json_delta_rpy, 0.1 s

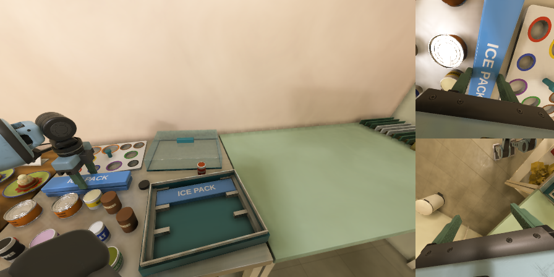R 340 -368 337, 0 0 -100, 0 100 0, 110. L 322 596 51, 0 0 -100, 80 60 0, 56. Base. Head 30 32. Camera 212 45 450, 74 42 -53, 49 -87 0

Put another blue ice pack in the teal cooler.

{"left": {"position": {"x": 2.2, "y": -14.6, "z": 12.1}, "grip": 0.43}}
